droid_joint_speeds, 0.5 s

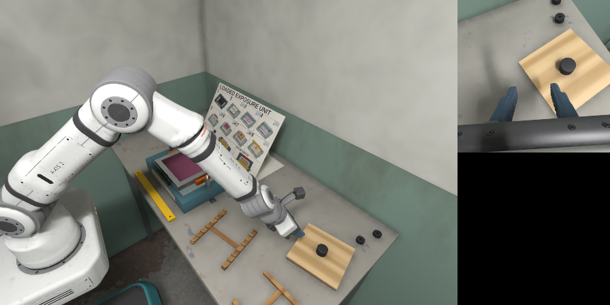R joints 28 44 100 -83 -12 -110, 684 -283 87, 62 -9 -78, -19 -98 -3, 50. Torso joints 531. Base. Camera 273 -589 735, 40 68 -61, 86 -52 -1

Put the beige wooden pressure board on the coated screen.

[0.17, 0.17, -0.26, 0.04, -0.12, -0.19, 0.55, 0.000, 0.000, 0.000, 0.000]
